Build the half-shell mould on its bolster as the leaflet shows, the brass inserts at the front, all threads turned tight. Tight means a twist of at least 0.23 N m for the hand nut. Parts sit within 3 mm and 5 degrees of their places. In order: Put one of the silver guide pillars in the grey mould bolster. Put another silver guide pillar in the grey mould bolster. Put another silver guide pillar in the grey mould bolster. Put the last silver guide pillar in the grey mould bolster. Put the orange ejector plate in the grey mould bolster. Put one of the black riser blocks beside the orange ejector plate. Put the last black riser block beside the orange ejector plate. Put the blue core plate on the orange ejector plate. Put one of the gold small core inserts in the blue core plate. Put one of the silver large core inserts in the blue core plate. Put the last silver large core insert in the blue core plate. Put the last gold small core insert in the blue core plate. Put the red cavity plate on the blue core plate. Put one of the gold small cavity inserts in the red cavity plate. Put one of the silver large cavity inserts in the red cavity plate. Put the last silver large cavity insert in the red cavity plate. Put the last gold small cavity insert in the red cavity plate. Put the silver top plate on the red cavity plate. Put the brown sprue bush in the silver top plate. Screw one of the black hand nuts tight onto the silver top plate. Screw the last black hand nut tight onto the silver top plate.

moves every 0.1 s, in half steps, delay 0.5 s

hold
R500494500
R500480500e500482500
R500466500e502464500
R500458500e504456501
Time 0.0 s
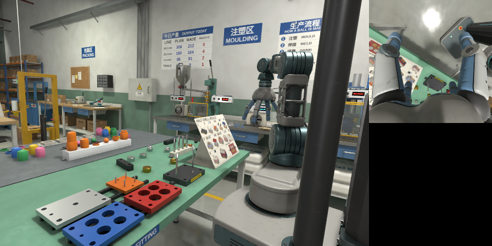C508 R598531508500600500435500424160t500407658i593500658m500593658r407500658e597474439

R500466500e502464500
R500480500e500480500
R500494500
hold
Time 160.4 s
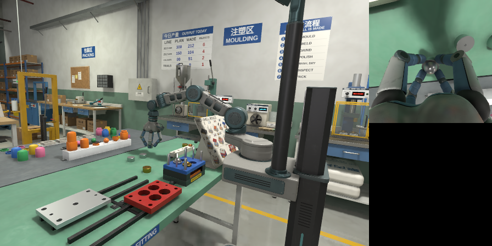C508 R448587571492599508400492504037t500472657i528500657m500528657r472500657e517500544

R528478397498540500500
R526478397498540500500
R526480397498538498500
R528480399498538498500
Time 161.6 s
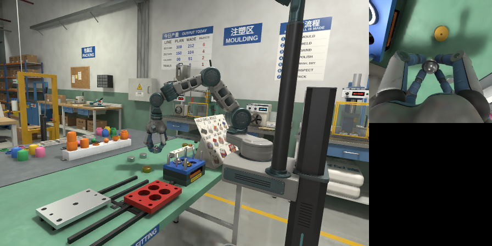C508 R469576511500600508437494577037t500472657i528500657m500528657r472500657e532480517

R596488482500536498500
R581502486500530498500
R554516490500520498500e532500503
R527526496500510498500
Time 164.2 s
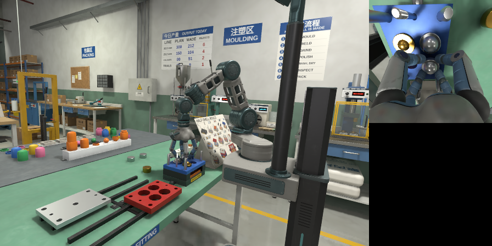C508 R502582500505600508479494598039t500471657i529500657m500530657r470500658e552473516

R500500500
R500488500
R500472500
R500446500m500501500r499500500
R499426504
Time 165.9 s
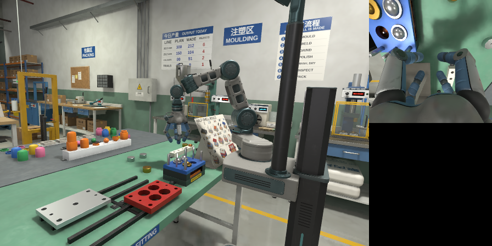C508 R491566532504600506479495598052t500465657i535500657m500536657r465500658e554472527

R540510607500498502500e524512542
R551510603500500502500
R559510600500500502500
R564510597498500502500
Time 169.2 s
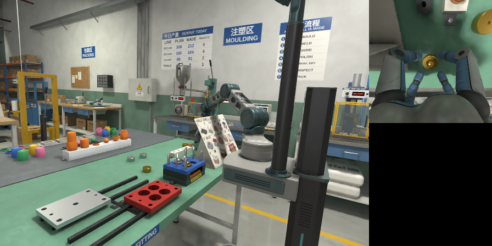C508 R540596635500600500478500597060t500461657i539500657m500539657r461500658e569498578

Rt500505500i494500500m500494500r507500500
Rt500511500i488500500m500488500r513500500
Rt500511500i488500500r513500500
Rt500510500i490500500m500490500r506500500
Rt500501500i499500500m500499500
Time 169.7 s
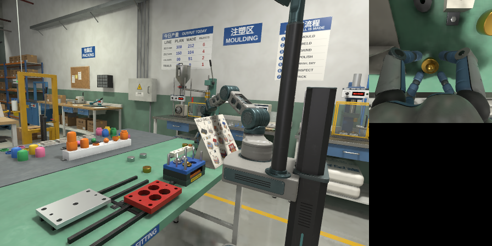C508 R540598635500600500478500597060t500461657i539500657m500539657r461500658e570499578

Rt500507497i488500495m500487495r515500494
Rt500515493i476500488m500475488r527500487
Rt500521489i468500482m500468482r534500481
R500496500i468500482
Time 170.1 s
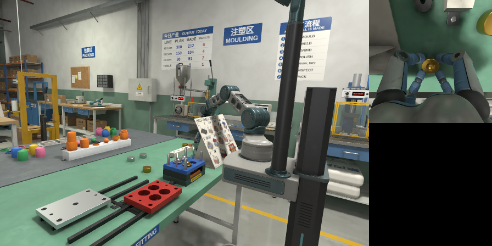C508 R540597635500600500478500597040t500471658i530500658m500530658r470500659e570499578

R500486500r533500481
R497472493500498500500t500517492i472500485m500472485r530500484
R482458473500490500500t500514494i476500488m500476488r526500487
R465452450500482500500t500516493i473500486m500473486r529500485
R449458427500476498500t500518492i470500484m500470484r532500483
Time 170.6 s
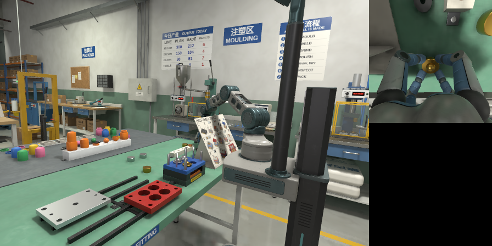C508 R540598635500600500478500597037t500472657i528500657m500528657r472500658e570499578

R440468414500472498500t500519490i469500482m500469482r533500481
R435476407500470500500t500519491
R435476407500470500500
R435476407500470500500i469500483e483476451
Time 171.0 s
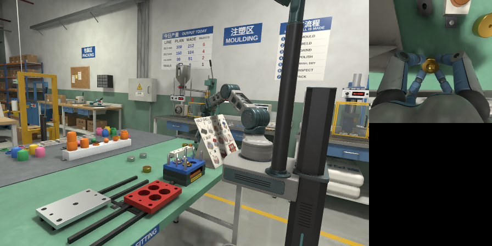C508 R537590630500600500471500596037t500472656i528500657m500529657r472500658e569494574

R433478407500468498500
R438478405500468498500
R433476407500470500500
R435476407498470500500
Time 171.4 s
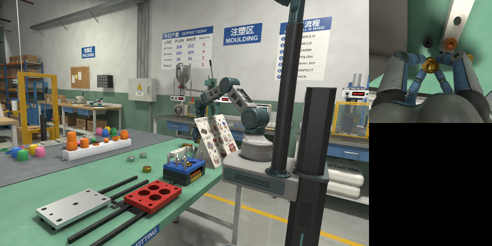C508 R524585612500600501452499588037t500472656i528500657m500528657r472500658e565486563

R435476407498470500500
R438478405500470498500
R440476404500468498500
R447476401498466498500e482494461
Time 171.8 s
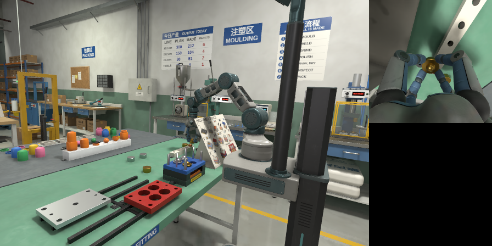C508 R510580592501600502434499575037t500472656i528500657m500528657r472500658e560481553

R457474396498466500500
R474474393500466500500
R485474388500466500500
R499474389500464498500
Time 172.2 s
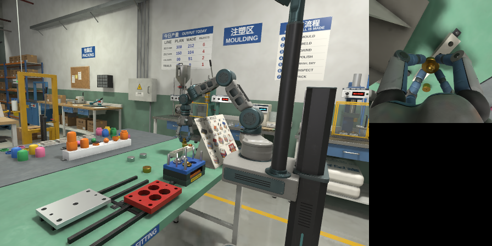C508 R497576573501600502419500558037t500472656i528500657m500528657r472500658e555478544

R515474391500464498500
R531474393498466498500
R541474395498468498500
R548476398498470498500
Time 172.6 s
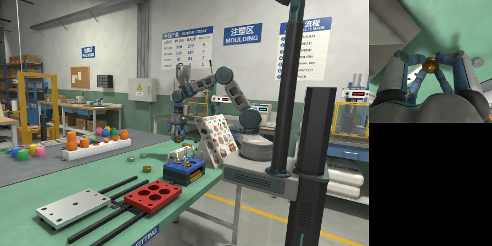C508 R491571554501600503408500539037t500472656i528500657m500528657r472500658e554475535

R552476399500470498500
R554476401500470498500
R554480401498470498500
R549498404498470498500
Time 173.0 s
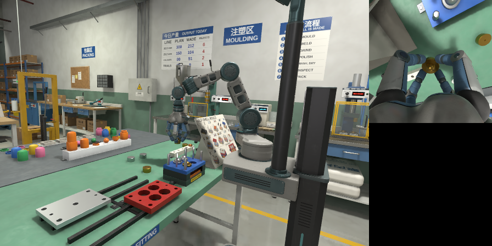C508 R494566531502600503401501515037t500472656i528500657m500528657r472500658e560471527

R546520414498472498500e507502483
R534548436498480498500e491508478
R522566463498490498500e477512478
R508562485
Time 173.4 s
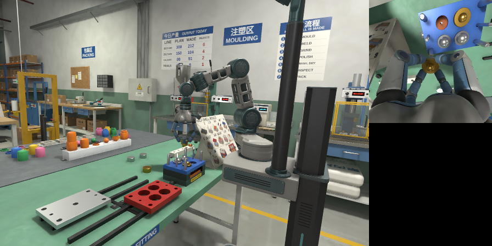C508 R505562510501600504400502493037t500472656i528500657m500528657r472500658e569467523

R501542494
R500518500
R500504500
hold
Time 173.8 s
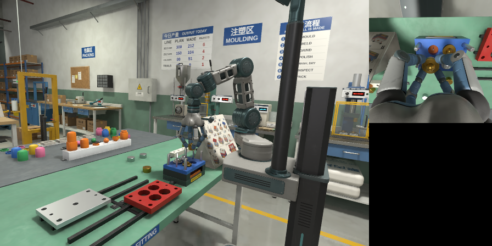C508 R514570494502600504403503476037t500472656i528500657m500528657r472500658e568468519

R500498500500498500500
hold
R500498502500500500500
hold
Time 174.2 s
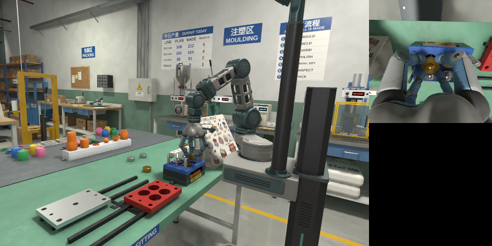C508 R514576493502600504403503476037t500472656i528500657m500528657r472500658e565469518

hold
hold
R500508500
R500518500
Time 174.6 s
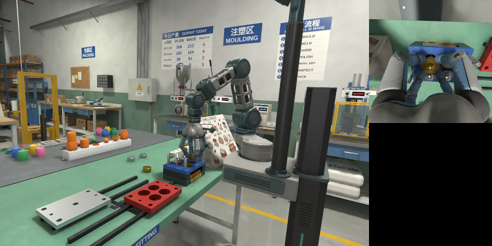C508 R514576493502600503403503475037t500472656i528500657m500528657r472500658e565469518

R500522500
R500522502
R500518502t500518492m499468482
R500514500
R500508500
hold
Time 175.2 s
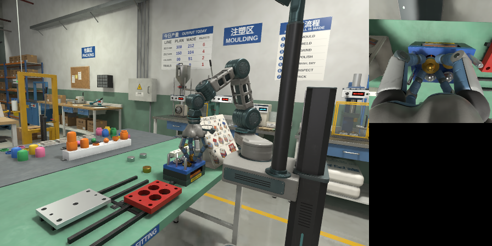C508 R514579493503600504403503475037t500472656i528500657m500528657r472500658e563470517

hold
R500502500t500509496i483500492m500483492r518500492
Rt500501500i501500500m500501500r501500500
Rt500498500i502500500m500502500r498500500
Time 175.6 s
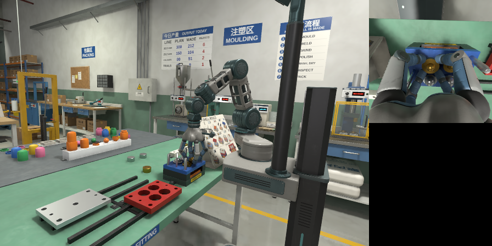C508 R514582493502600504403503475037t500472656i528500657m500528657r472500658e562471516

Rt500496500i504500500m500504500r496500500
Ri504500500m500504500r496500499
hold
Ri504500501m500504501
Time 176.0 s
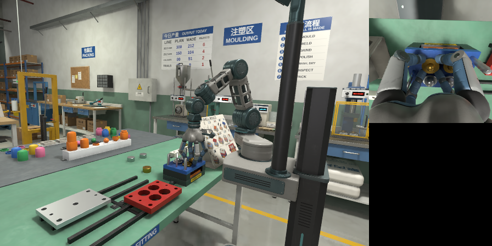C508 R514582493502600503403503475040t500471657i529500657m500529657r470500658e562471516

hold
R500496500i503500501m500504501
R500488500i503500501
R500470500i502500500r498500500
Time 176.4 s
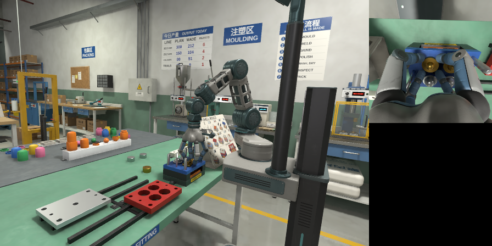C508 R514582493502600503403503475045t500467656i532500657m500532657r466500657e562471516

R500450500t500499500m500501500
R500436500t500498501
R500432500t500498501
R500442500
R500460500t500499500
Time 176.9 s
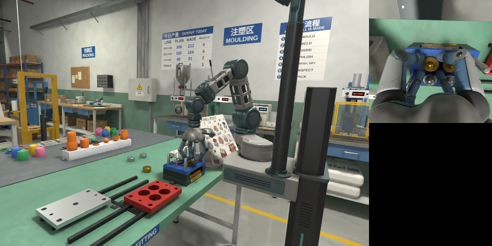C508 R514579493502600503403503475049t500467656i535500657m500535657r466500657e563470517

R500480500
hold
hold
R500500500
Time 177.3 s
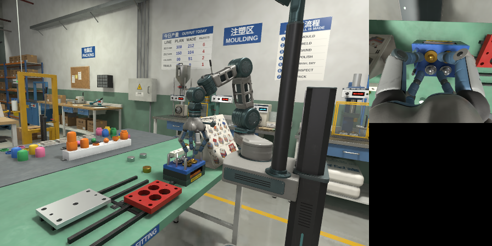C508 R514566493502600503403503475051t500465657i535500657m500536657r464500657e569468520

hold
R500498500t500493500i507500500m500506500r494500500
R498486498t500482500i519500500m500518500r482500500
R493476491500498500500t500471500i529500500m500529500r471500500
R479480466500494500500t500465500i536500500m500536500r464500500
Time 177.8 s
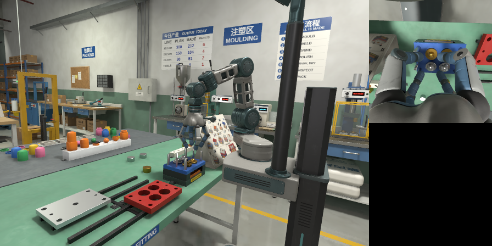C508 R514564493502600504403503475052t500465657i535500657m500536657r464500657e570467521

R465492440500488500500t500463500i539500500m500539500r461500500
R450504417498482500500t500475501i527500501m500527501r473500501
R444510406498480500500t500487500i517500499m500518499r483500499
R441514400498480502500t500493499i509500499m500510499r491500499
R439516397498480502500e427530436
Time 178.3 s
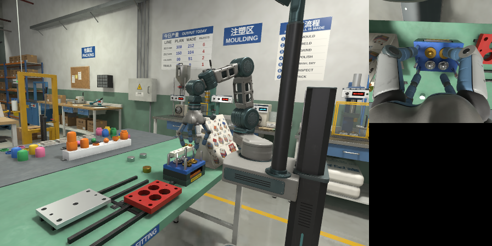C508 R511560489502600503404503472119t500430658i568500658m500567658r432500658e569467520

R439514399498480502500
R441514400498478502500
R439516399495478503500
R440518402495480503500
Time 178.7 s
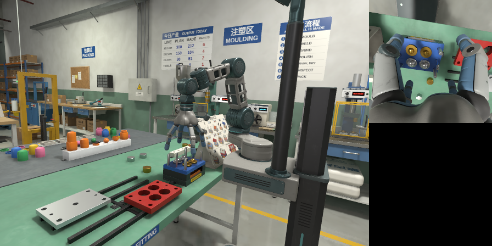C508 R501562472502600503408503461160t500410658i590500658m500591658r410500658e553470510

R445528409498482502500
R450544417498484502500
R463566440498488502500
R479576464497492504500
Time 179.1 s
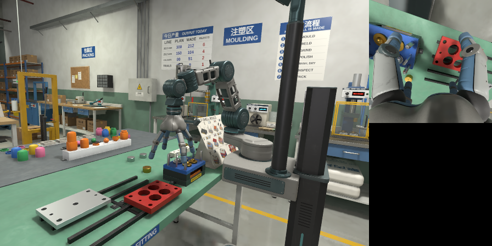C508 R486565448501600502416502446160t500407657i593500657m500594658r407500658e538477496

R490564484e487534480
R496542497
R500520502
hold
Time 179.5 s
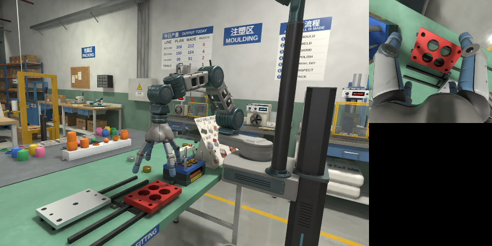C508 R477576433501600501422502437160t500407657i593500657m500594658r407500658e525486482

hold
R500500502
hold
Rt500498499i502500499m500501499r498500499
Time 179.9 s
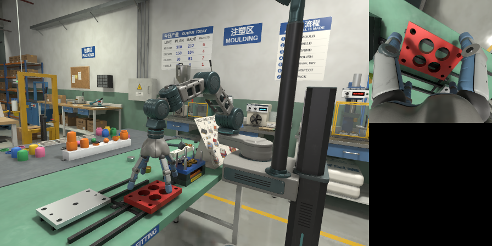C508 R477583432500600500423500437160t500407657i593500657m500594658r407500658e523491479

Rt500491495i509500495m500509495r491500495
Rt500481489i519500489m500519489r481500489
Rt500476485i524500484m500524484r476500484
Rt500481487i521500486m500520486r479500486
hold
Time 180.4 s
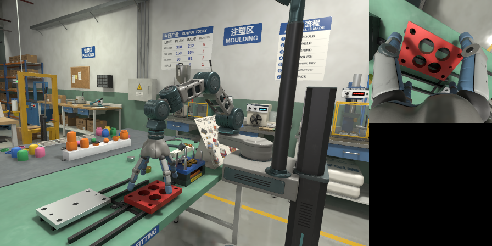C508 R476584432500600500423500437160t500407657i593500657m500594658r407500658e523491480

hold
Ri502500498m500502498
Rr500500499
R500506500t500505503i494500503m500495503r506500503
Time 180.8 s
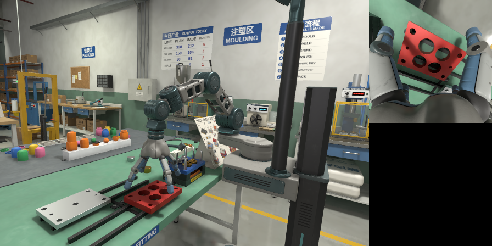C508 R476584432500600500423500437160t500382643i616500644m500616644r384500644e523491480

R502518500
R502536498t500505503i494500503m500495503r505500503
R500556498500498500500t500506503i495500503m500495503r506500503
R500560500m500495503r505500503
R500548500t500504503i493500505m500493504r507500505
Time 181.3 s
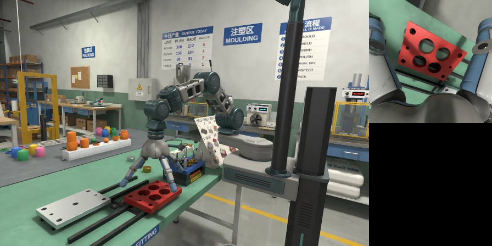C508 R476584432500600500423500437160t500380640i621500640m500620640r379500640e523491479

R502526500t500501501i499500501m500497502r501500501
R500512500m500499500
R500502500
Ri501500499
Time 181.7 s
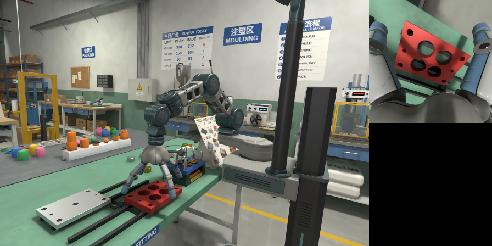C508 R477592432500600500423500436160t500387644i613500644m500615644r386500644e521495477

hold
hold
hold
Rt500512509i488500509m500488509r513500509
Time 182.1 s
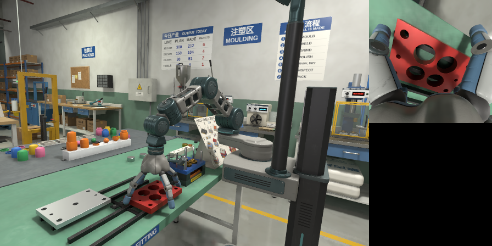C508 R477598432500600500423500436160t500389646i611500646m500611646r389500646e520496476

hold
Rt500513508i487500508r513500508
Rt500500499i486500506m500502498r513500506
Ri486500504r512500504
Ri490500503
Ri486500501r514500501
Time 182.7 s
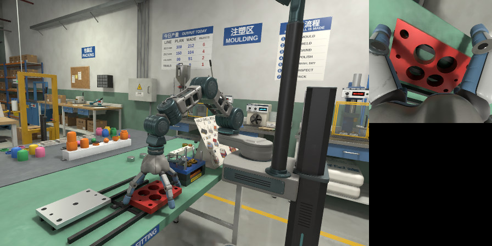C508 R477597432500600500423500436160t500395651i604500651m500606650r397500652e521496476

Ri487500500r512500500
Ri489500500r511500500
Ri489500500m500501500r511500500
Ri489500500r506500500
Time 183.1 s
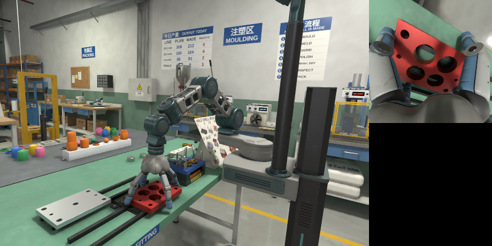C508 R477598432500600500423500436160t500394650i590500657m500608648r409500657e521496476

Rt500505502i494500501m500494503r506500501
Rt500514506i480500502m500480509r521500502
Rt500522509i465500500m500467512r537500501
R500492500t500523509i461500498m500466511r541500499
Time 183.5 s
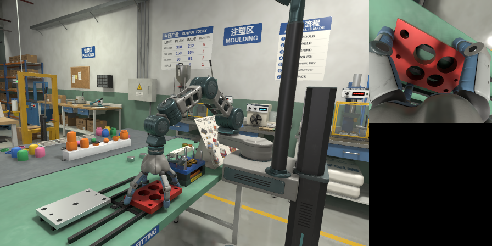C508 R477598432500600500423500436160t500394650i576500657m500609648r423500657e521496476

R500482500
R500458502
R501430504i461500498
R504412513i461500497m500474508r538500497
R512410526t500526505i467500492m500466506r537500491
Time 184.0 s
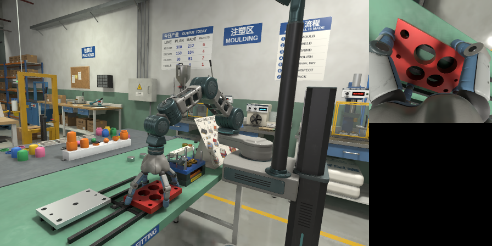C508 R477597432500600500423500436160t500397651i574500658m500605650r424500658e521496477

R516414541t500531500i484500494m500464499r518500493
R522422554t500496497i530500502m500508496r472500501
R516452541t500495496m500512495r465500505
Rt500498498i525500504m500505497r475500504
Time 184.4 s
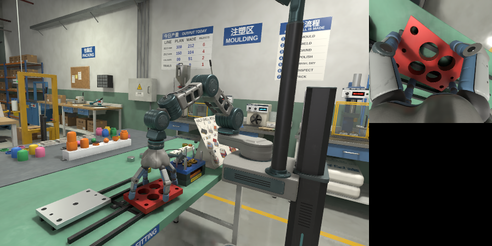C508 R477587432499600500423499436144t500415658i548500658m500579659r449500659e524490480

R500500500t500508499i513500500m500499498r487500500
Rr494500500
hold
R500502498t500493500i510500500m500509500r490500500
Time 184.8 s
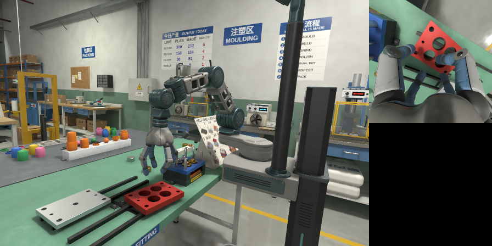C508 R480570441499600500423499436109t500431659i543500656m500560661r457500656e531482489

R497508491500502500500t500481500i521500500m500520500r479500500
R496518485500506500500t500473499i531500498m500531498r469500498
R492532472500512500500t500469492i537500490m500536490r464500490
R490542460500518500500t500471487i530500487m500530487r470500487
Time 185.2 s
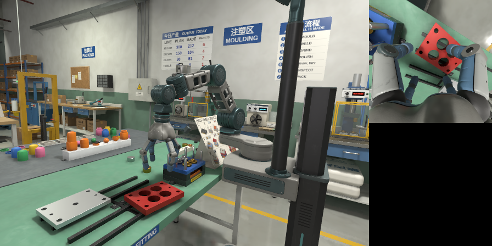C508 R481570442500600500423500436109t500436658i563500658m500564658r436500658e531482489

R491548454500520500500
R492546458500516500500t500490494
R492534470498512500500i503500498
R495520483498508500500t500499500
